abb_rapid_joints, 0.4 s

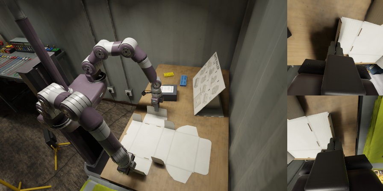R joints 13 46 26 87 20 23 -30, 458 -248 61, 1 14 -99, -4 -99 -14, 7. L joints 5 48 25 84 19 25 -24, 475 193 60, -1 -14 -99, -3 -99 14, 7. Torso joints 775. Base. Camera 754 -542 928, -33 66 -67, 93 33 -13
T_ROB_R: MoveAbsJ [12.9,46.1,25.9,87.1,20.1,23.5,-29.5], vmax, fine, tool0;
T_ROB_R: g_MoveTo 6.5;
T_ROB_L: MoveAbsJ [4.9,47.8,25.3,83.9,18.7,25.5,-24.0], vmax, fine, tool0;
T_ROB_L: g_MoveTo 6.6;
Set_torso [774.7];
Set_base [0.0,0.0,0.0];

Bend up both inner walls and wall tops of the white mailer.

T_ROB_R: MoveAbsJ [8.3,44.3,23.9,90.9,4.5,21.1,-10.4], vmax, fine, tool0;
T_ROB_R: g_MoveTo 0.0;
T_ROB_L: MoveAbsJ [4.9,47.9,25.3,83.9,18.8,25.5,-24.2], vmax, fine, tool0;
T_ROB_L: g_MoveTo 0.3;
Set_base [0.2,0.0,0.0];
